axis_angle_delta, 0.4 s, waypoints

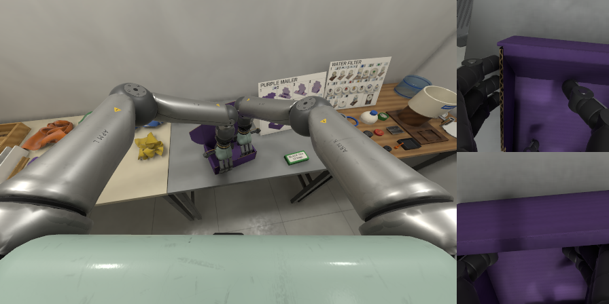R 629 -74 841, -2 0 -100, -91 -42 2, 60, tips 0 -40 145, 23 39 147, 0 37 147, -23 41 148. L 517 38 868, -8 10 -99, 90 43 -3, 65, tips 0 42 146, 23 -41 147, 0 -41 147, -23 -41 147. Base. Head 0 56. Camera 128 0 1551, 56 0 -83, 0 -100 0

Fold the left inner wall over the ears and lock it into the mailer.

right position: -0.2 0.1 -0.2; rotation: 0.13 -0.97 0.22 0.7; gripper: 6.5; thumb: 0.0 -0.2 0.0; index: 0.0 0.3 -0.1; middle: 0.0 0.3 -0.1; ring: 0.0 0.0 -0.1
left position: -0.2 0.1 0.0; rotation: -0.56 0.60 0.58 0.2; gripper: 6.5; thumb: 0.0 -0.1 0.0; index: 0.0 0.0 0.0; middle: 0.0 0.0 0.0; ring: 0.0 0.0 0.0
base: 0.0 0.0 0.0
